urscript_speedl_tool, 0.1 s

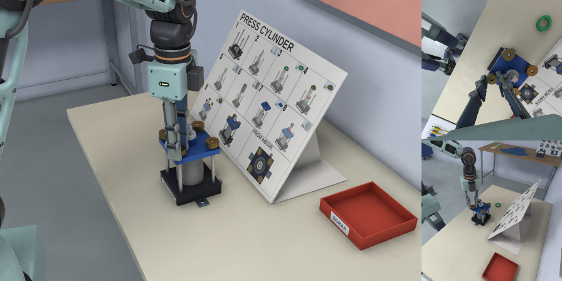R -70 535 829, 0 100 0, 30 0 95, 26. Base. Camera 1474, -1 54 84, 100 1 0

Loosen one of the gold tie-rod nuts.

speedl(in_tool([0.004, 0.002, -0.001, 0.00, 0.01, -2.03]), a=5)
rq_move(254)
set_base([0.000, 0.000, 0.00])
